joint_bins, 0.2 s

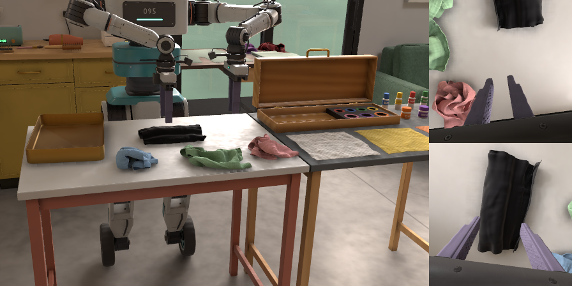R joints 97 8 -111 91 -83 70 -10, 425 13 86, 1 0 -100, 100 2 1, 76. L joints 96 46 -104 94 93 -80 -42, 494 245 121, 0 0 -100, -100 -1 0, 27. Torso joints 387. Base. Camera 2111 -300 618, -90 27 -35, 27 96 3

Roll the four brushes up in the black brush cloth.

126 119 128 130 126 127 139 156 128 128 128 128 128 128 128 54 128 128 128 128
